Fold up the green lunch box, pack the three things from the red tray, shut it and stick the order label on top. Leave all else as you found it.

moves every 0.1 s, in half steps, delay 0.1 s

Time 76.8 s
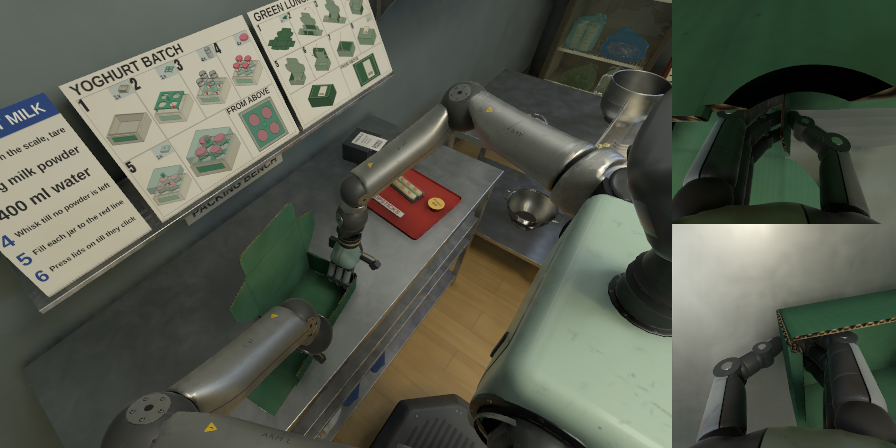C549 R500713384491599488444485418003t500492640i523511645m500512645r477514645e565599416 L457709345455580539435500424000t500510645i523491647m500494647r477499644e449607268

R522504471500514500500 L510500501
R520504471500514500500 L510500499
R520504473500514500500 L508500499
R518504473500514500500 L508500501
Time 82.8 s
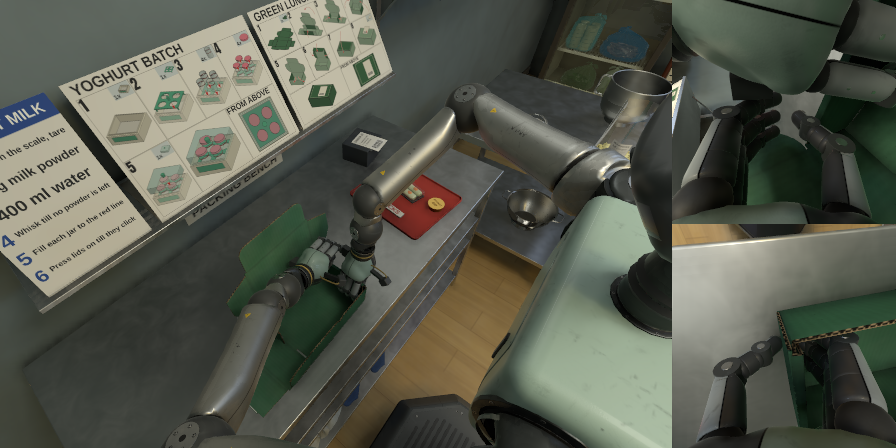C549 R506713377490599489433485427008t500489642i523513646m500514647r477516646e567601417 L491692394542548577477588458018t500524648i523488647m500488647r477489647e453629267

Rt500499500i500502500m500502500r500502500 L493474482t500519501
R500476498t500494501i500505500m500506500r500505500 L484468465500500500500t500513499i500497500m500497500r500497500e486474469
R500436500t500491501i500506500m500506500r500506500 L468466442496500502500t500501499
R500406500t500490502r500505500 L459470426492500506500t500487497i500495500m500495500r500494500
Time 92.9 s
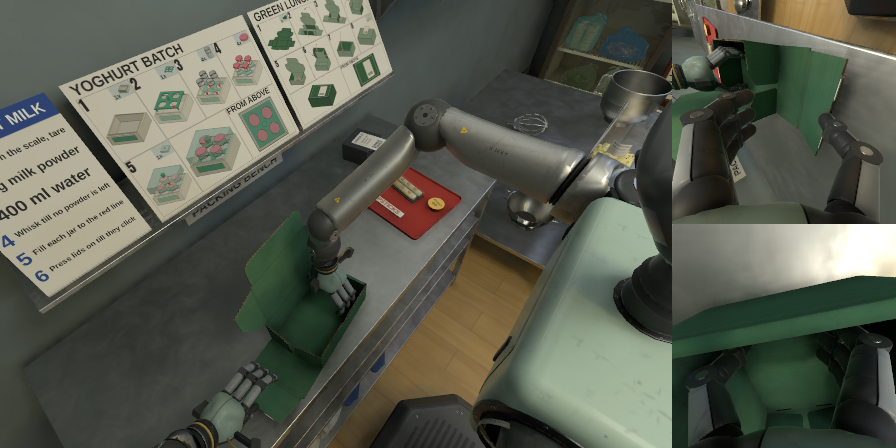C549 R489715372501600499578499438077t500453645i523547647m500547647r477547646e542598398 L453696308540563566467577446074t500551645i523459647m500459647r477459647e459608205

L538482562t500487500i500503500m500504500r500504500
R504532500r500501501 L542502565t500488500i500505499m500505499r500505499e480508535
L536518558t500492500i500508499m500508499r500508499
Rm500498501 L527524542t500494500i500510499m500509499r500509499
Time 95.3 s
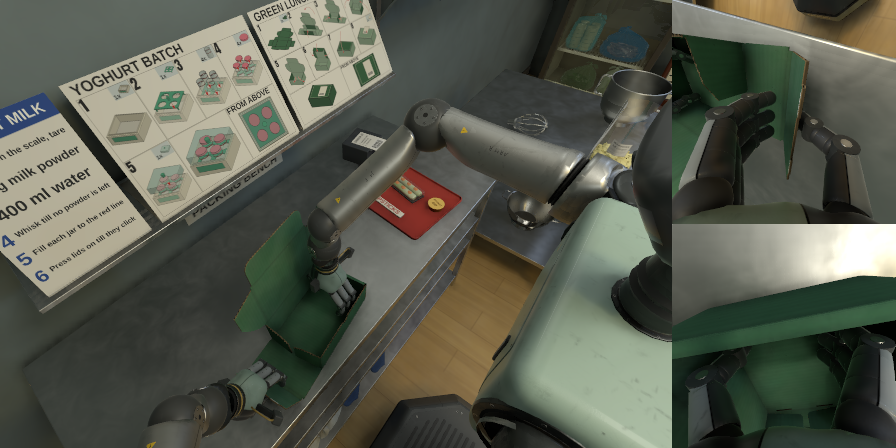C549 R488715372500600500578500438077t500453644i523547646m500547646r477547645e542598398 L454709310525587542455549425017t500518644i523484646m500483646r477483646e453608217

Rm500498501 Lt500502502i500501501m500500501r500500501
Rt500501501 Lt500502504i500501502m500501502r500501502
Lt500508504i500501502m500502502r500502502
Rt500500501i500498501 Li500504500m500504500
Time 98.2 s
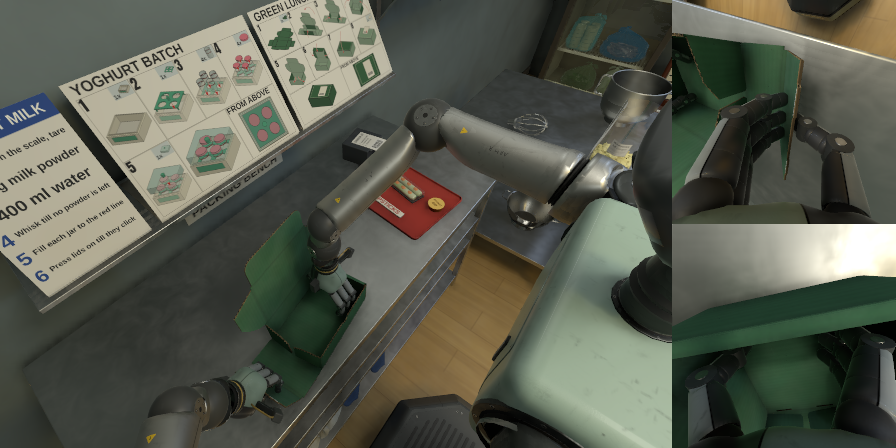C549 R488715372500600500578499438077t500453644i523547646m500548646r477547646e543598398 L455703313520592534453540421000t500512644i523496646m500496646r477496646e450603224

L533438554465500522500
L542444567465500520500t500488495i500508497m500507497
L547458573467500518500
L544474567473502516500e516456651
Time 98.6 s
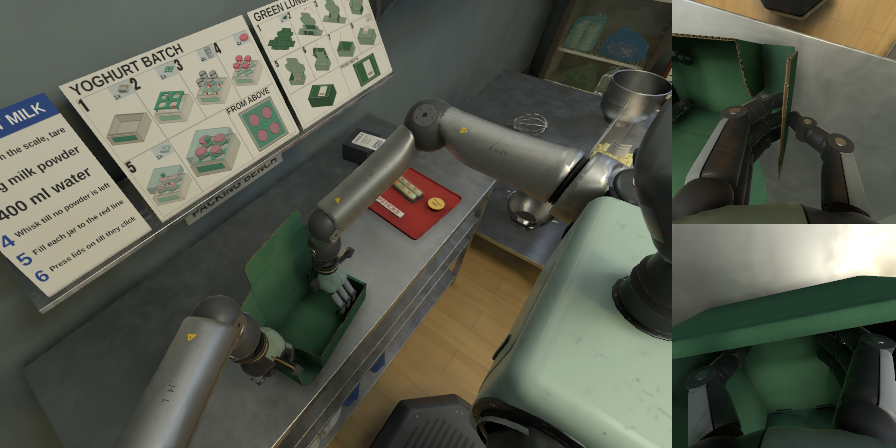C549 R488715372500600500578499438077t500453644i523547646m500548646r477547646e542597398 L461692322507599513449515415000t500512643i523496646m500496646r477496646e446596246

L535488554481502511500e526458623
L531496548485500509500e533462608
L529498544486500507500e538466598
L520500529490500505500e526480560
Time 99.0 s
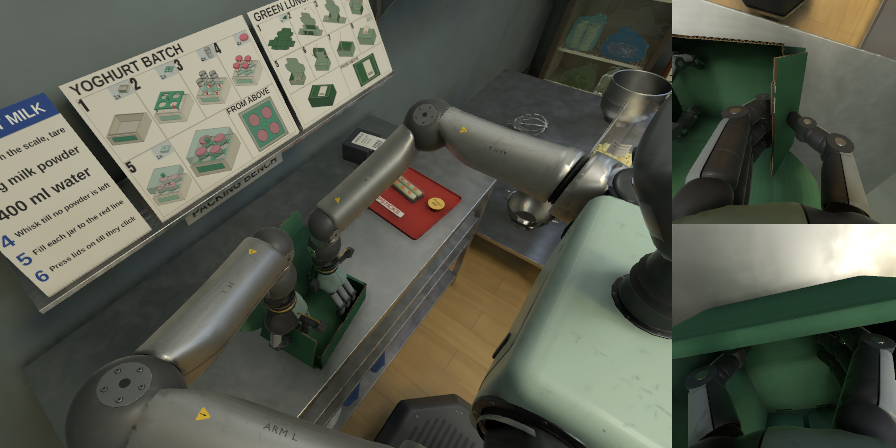C549 R488715372500600500578499438077t500453644i523547646m500548646r477547646e542597398 L468688335497600496449495414000t500511643i523496647m500495646r477495646e451587274

Li500509495m500509496r500507497
hold
L502502500
hold
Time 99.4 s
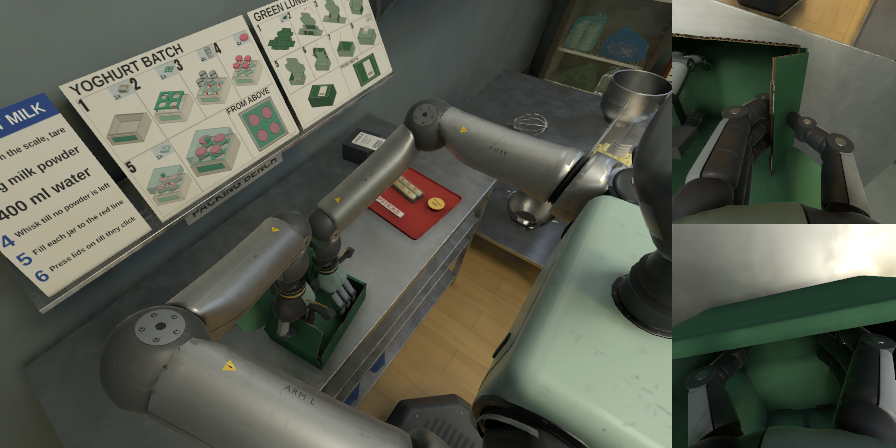C549 R488715372500600500578499438077t500453644i523547646m500548646r477547646e542597398 L470688338495600492449490415000t500511643i523496646m500495646r477495646e455584283

Lt500490496m500508496
L500502494504500496500t500495498i500504498m500504498r500503498
L491500483506500496500t500501500i500499500m500499500r500499500
L480500465510502493500
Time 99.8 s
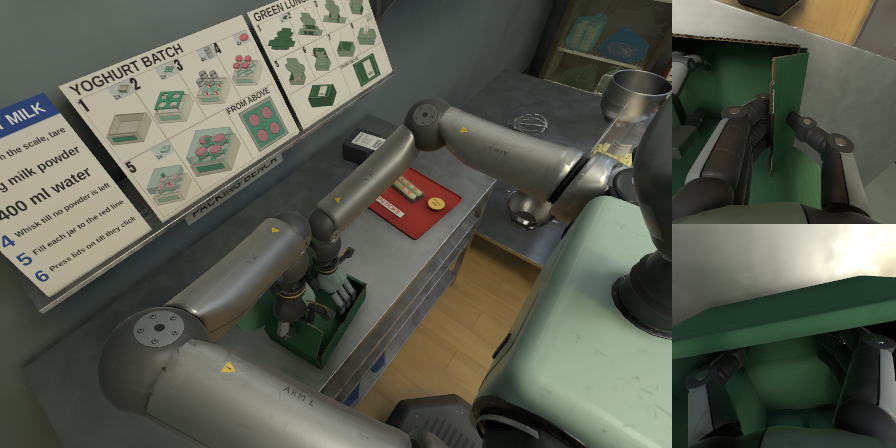C549 R488715372500600499578499438077t500453644i523547646m500548646r477547646e542597398 L470688338495600493449491414000t500511643i523495647m500495646r477495646e454584281

L469500448511502491500t500501500
L469492448510500493500t500501500i500500499m500499500r500499500
L478478463t500501500i500499500r500498500
L483456477502500498500t500506500i500494500m500494500r500494500e499472458
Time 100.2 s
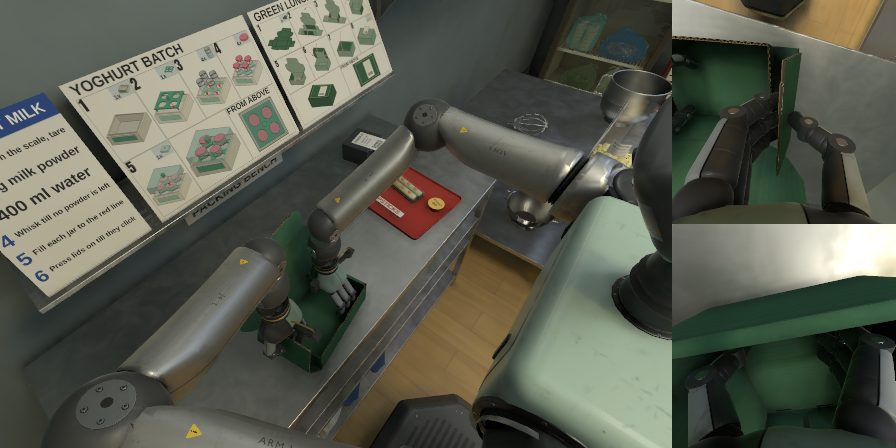C549 R488715372501600500578499438077t500453644i523547646m500547646r477547646e542597398 L464687327500600500448500414002t500514644i523494646m500494647r477494647e449584262

L485432479504500496500t500507501i500491500m500491500r500491500
L482448463515500489500t500504501i500494500m500494500r500494500e498480400
L478496441531500480500t500506501i500493500m500493500r500493500e498522348
L475528425542500473500r500496500e512554313
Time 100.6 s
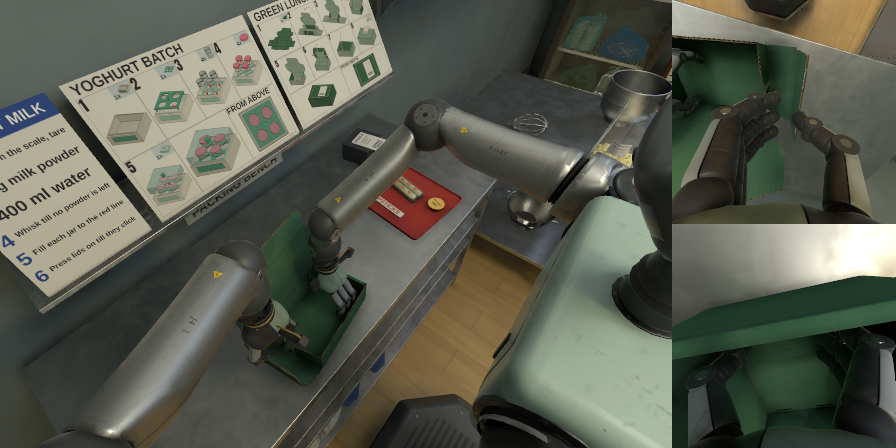C549 R488715372500600499578499438077t500453644i523547646m500547646r477547646e542597398 L461676322503600506448507415014t500519644i523487646m500487647r477486647e449579250

L477540421546500469500t500507500i500493500m500493500r500494500e534572313
L479542425546500471500t500504500i500497500m500497500r500497500e551576330
L484554443537500478500t500506500i500495500m500495500r500495500e545570385
L490568467523500486500m500497500e525550448
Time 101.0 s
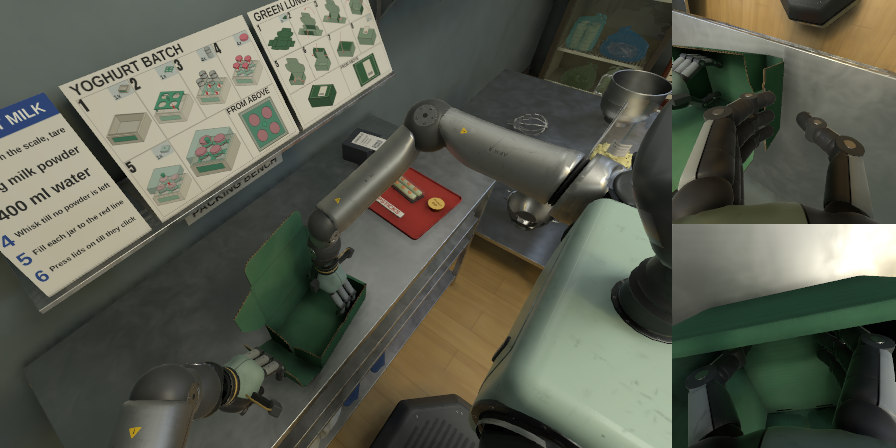C549 R488715372500600500578499438077t500453644i523547646m500547646r477547646e543598398 L457685304525587542455549425027t500525645i523481647m500480647r477481647e458597205

L497574490t500506500i500494500m500494500r500494500
L505568508502498498500t500503500i500497500m500497500r500497500
L516532529t500506500i500495500m500494500r500495500
L529498544502500500500t500503500m500497500
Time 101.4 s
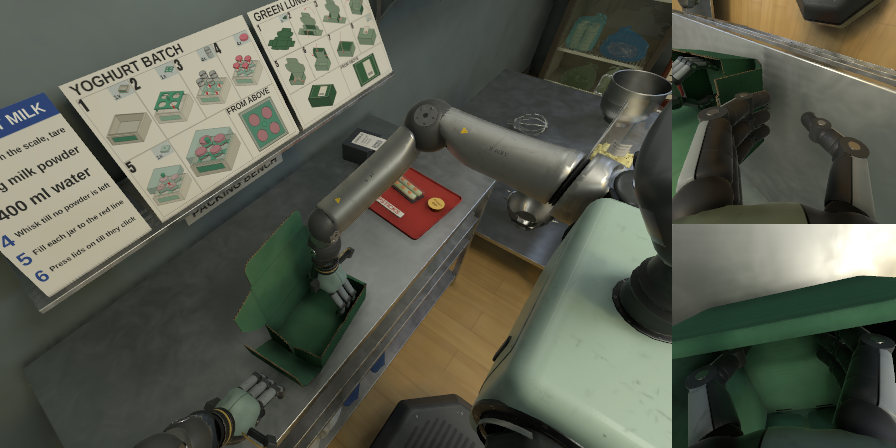C549 R488715372500600499578499438077t500453644i523547646m500547646r477547646e543598398 L457700302529583547458556429037t500530645i523475647m500475647r477475647e457602208

L531480552t500506500i500494500m500494500r500494500
L533478552t500502500i500497500m500497500r500497500
L536484556496500502500t500505500i500495500m500495500r500494500
L538492562494500502500t500502500i500497500m500497500r500497500
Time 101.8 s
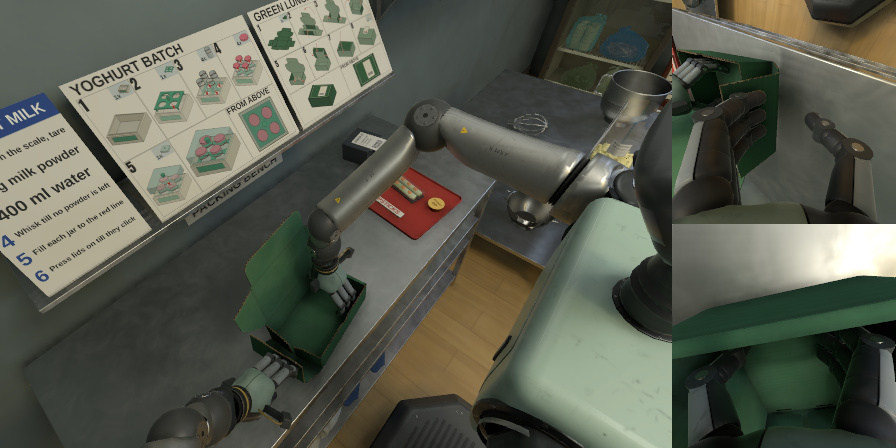C549 R488715372500600500578499438077t500453644i523547646m500547646r477547646e542598398 L464696314529583548457556429046t500535645i523470647m500470647r477470647e453601215

L536498560492500503500t500505500i500495500m500493500r500494500e474492568
L533502554494500504500t500502500i500497500m500495500r500496500e480492565
L529508544494500504500t500501500m500495500r500496500e486494561
L524514535494500504500t500498500i500501500m500499500r500499500
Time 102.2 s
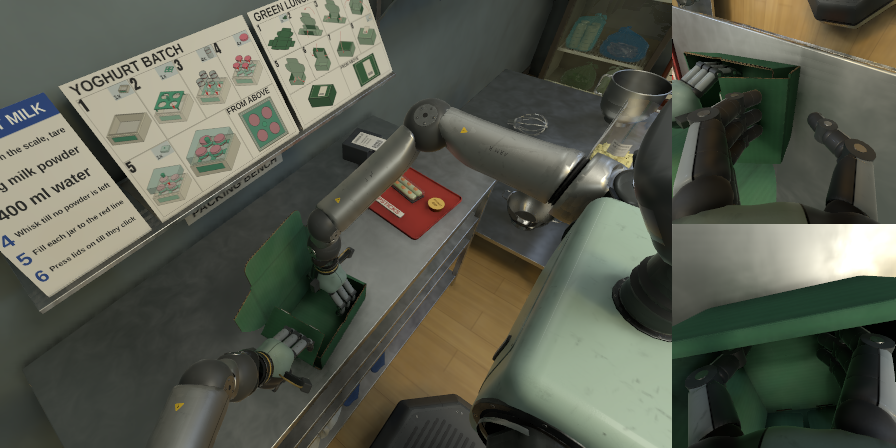C549 R488715372500600499578499438077t500453644i523547646m500547646r477547646e542598398 L470695325527586544456552427055t500538645i523466647m500466647r477466647e449600226

L516520527490500507500m500502500r500501500
L511522519487500509500t500493499i500504499m500505499r500505499
L507526514483500511500t500484497i500508499m500510499r500509499
R506526500t500503501i500497501m500497501r500497501 L505528510479500511500t500480495i500511498m500511498r500511498
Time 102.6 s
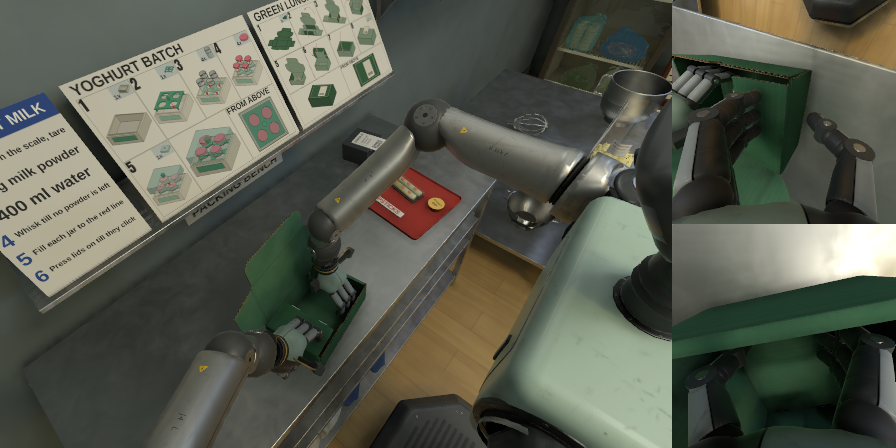C549 R488715372500600500578499438077t500453644i523547646m500547646r477547646e542597398 L474699330523590538453544423052t500536645i523467646m500466646r477466646e447599238

R502494496t500513500i500492501m500492501r500492501 L504530506479500511500t500489497i500506499m500506499r500506499
R497452490t500524497i500486500m500486500r500486500 L502530506481500513500t500495500i500506500m500505500r500506500
R491412487t500533493i500482499m500482499r500482499 L504524502485500511500t500503502i500503501r500503501
R493398484t500528493i500482498m500482498r500482498 L508516501491500509500r500502501
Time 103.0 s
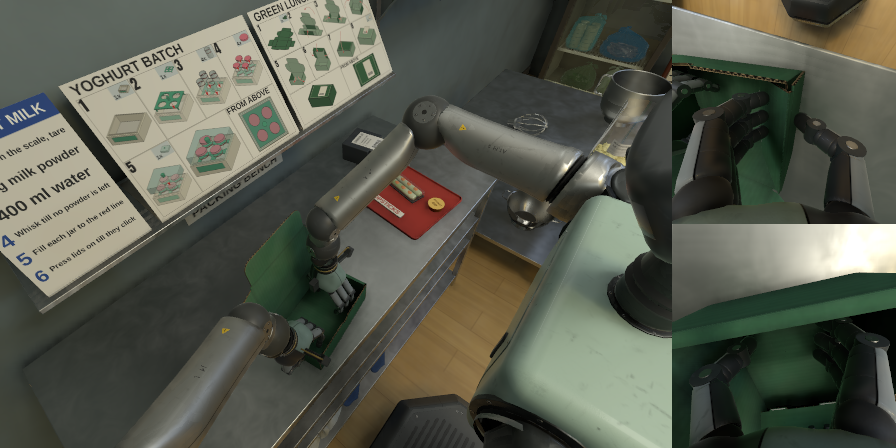C549 R488711371500600500578499438060t500463644i523540646m500540646r477540646e543595398 L474706332515596524450528418028t500521641i523475645m500475645r477475645e446599253

R489414485492512503500t500494503i500501501m500501501r500501501 L508514499490500507500t500500501i500503500m500503500r500503500
R483440487482524501500t500489505i500503501m500503501r500503501 L506514500490500507500t500497500i500504500m500503500
R480462493472536504500t500491504i500501501m500501501r500501501 L504512502490500507500t500496500i500504500m500503500r500504500
R482476495464546504500t500501501i500495500m500495500r500495500 L500510502490500507500t500494499i500504500m500504500r500504500
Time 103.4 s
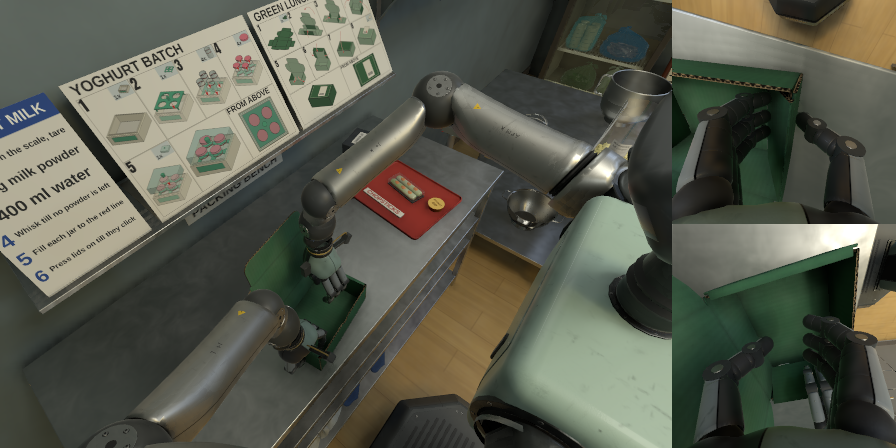C549 R485693368499600494572497431038t500475644i523531646m500531646r477531646e546586400 L475709332510598517449519416027t500522643i523478646m500478645r477478646e447600261

R482480495458552507500t500504500e547532545 L500510500490500507500t500494499i500505500m500504500r500504500
R480482493458552507500t500504500i500495500m500495500r500495500e551540547 L502510500492500505500t500493498i500506499m500505499r500505499
R479484489460550507500t500504500i500495500m500495500r500495500 L500508498t500492498i500506499m500505499r500505499
R479488487460550507500t500504500i500495500m500495500r500495500 L500510496500500500500t500491498i500506499m500505499r500505499
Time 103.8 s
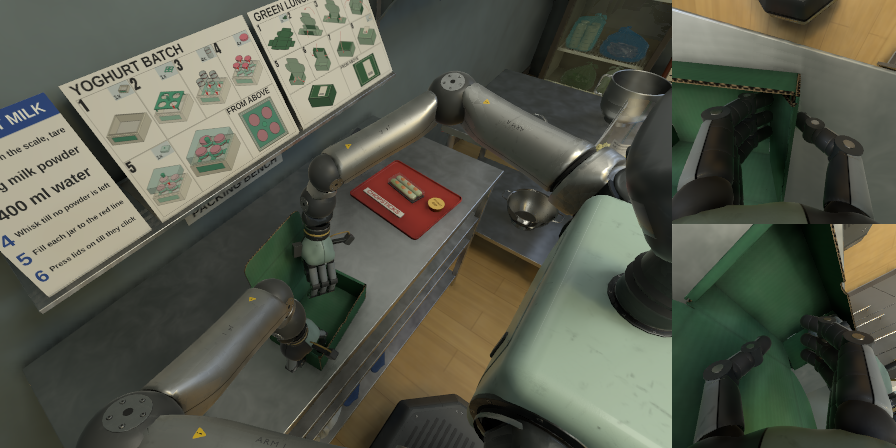C549 R480688366488594468543476413033t500476645i523526646m500526646r477526646e556592410 L475710332506599510449512415022t500520643i523480646m500480646r477480646e448599266

R475492478458550505500t500504500i500495500m500495500r500495500 L500510496502500498500t500490497m500505499r500505499
R468492468456548501500t500504500i500495500m500495500r500495500 L500508496504500498500i500507498m500506499r500506499
R459498455456544497500i500495500m500495500r500495500 L500508494504500498500t500490497i500508498m500507499r500507499
R454504439452544495500t500504500i500495500m500495500r500495500 L498508494504500498500
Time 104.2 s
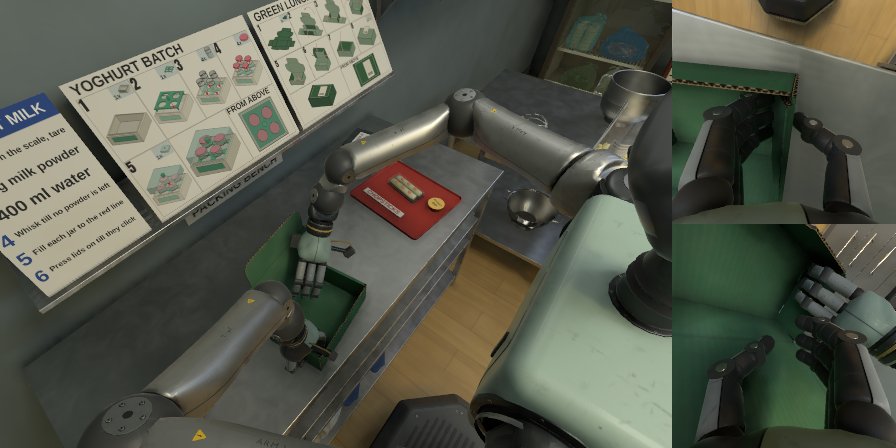C549 R473685361470580448511449415022t500480645i523520646m500520646r477520646e566605417 L474710332507599511449513415018t500517642i523482646m500482645r477482646e448600265

R452510431452544495500i500495500m500495500r500495500 L500508496t500490497i500509498m500508498r500508498
R454510431452544495500i500499500m500499500r500499500 Lt500490497i500510497m500509497r500509497
R454510431452544495500t500511496i500495498m500495498r500495498e504586476
R458508435454540495500t500502500i500498500m500498500r500498500 Lt500489496i500510497m500509497r500509497
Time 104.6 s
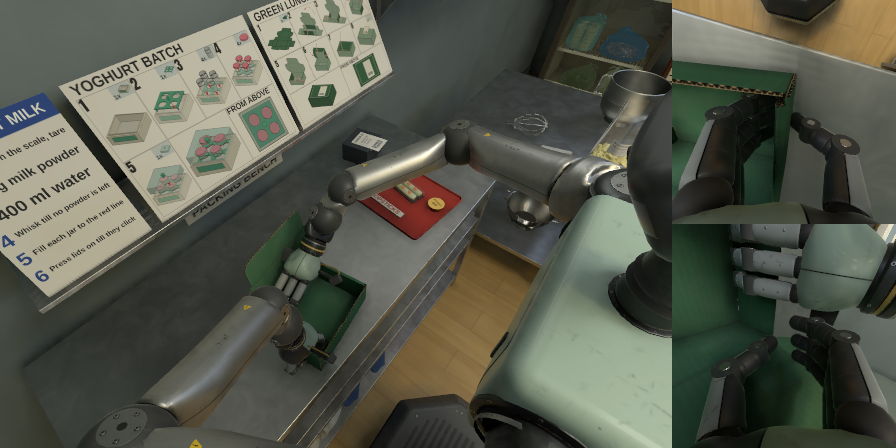C549 R462686346454560435482422440014t500484645i523515646m500515646r477515646e567624414 L474711331508599513449515415013t500514641i523484646m500484646r477484646e447600263

R475504457472526496500t500502500i500499500m500499500r500499500
R493502482490510499500t500510495i500494498m500494498r500494498 Lt500488496i500511497m500510497r500510497
R500498498498502502500t500499502i500499501m500499501r500499501 Lt500487496i500511496
Rt500502500i500499500m500499500r500499500
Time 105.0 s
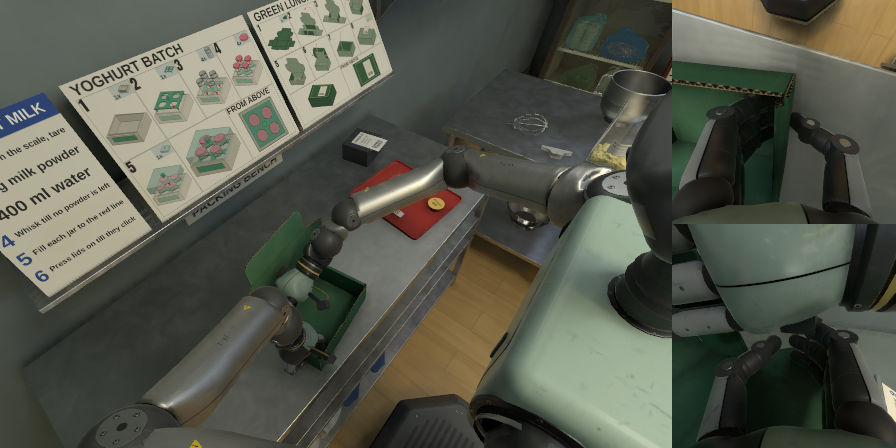C549 R456687337443548433469412464001t500492642i523511645m500511645r477511645e568635410 L474711331508599513449515415011t500513641i523485646m500485645r477485646e447600263

Rt500509496i500495498m500495498r500495498 Lt500486495i500511496m500510496r500510496
Rt500497502i500500501m500500501r500500501
R500500500 L500504502t500485494i500512495m500511496r500511496e500496506
R497500508500504500500t500493503 L497504508502504500500
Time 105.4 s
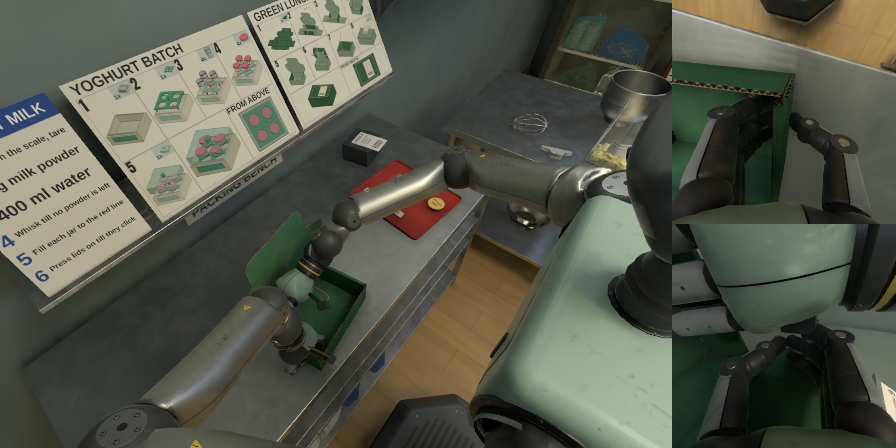C549 R456687337442547433469412464000t500494642i523509645m500510645r477509645e568635410 L474711331507599512449515415010t500513641i523485646m500485645r477485646e447600263

R493498514500510500500i500501500 L491504513502510500500t500485493i500513494m500512495r500512495
R491498517500510500500 L487504513500510498500t500484493i500515494m500514495r500514495
R491498517500510502500 L487502513500510500500
R491500517500510502500 L487502513502510500500
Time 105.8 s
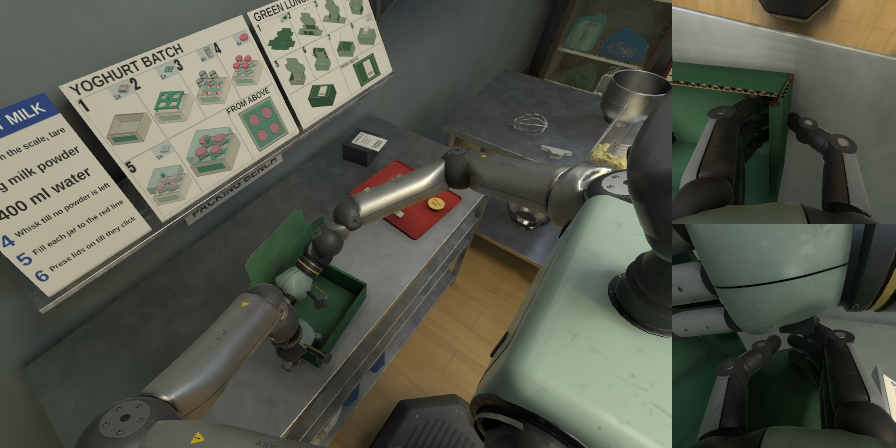C549 R454687340439547436467412466006t500488645i523511647m500512647r477511647e569636410 L472711333509599512445515418007t500511641i523486645m500486645r477486645e448599265

R491500517500510500500 L487502513502510500500
R491498517500510500500 L487502513500510500500
R493498516500510500500 L489502511500510500500t500484493i500515494m500513494r500513494
L494502506
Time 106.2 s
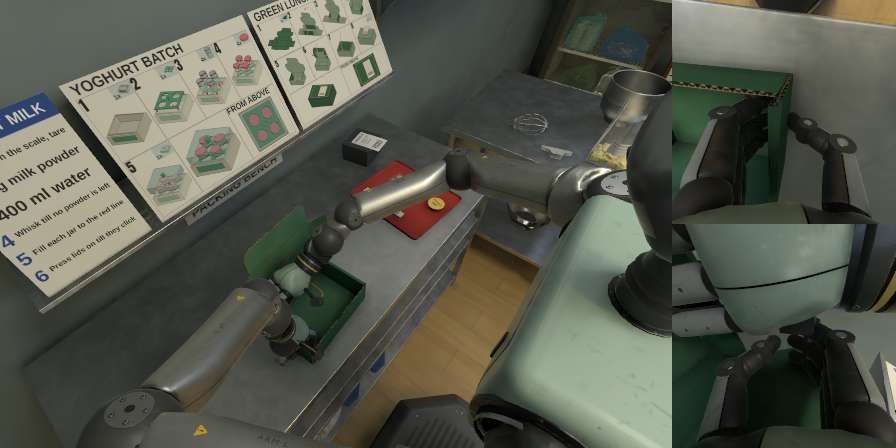C549 R451687345434547442465412469007t500487645i523511646m500512647r477511647e571637410 L468711336509599511438515423006t500510641i523487645m500487645r477487646e448599267

hold
hold
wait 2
R502500502
Lt500485494i500515493m500513494
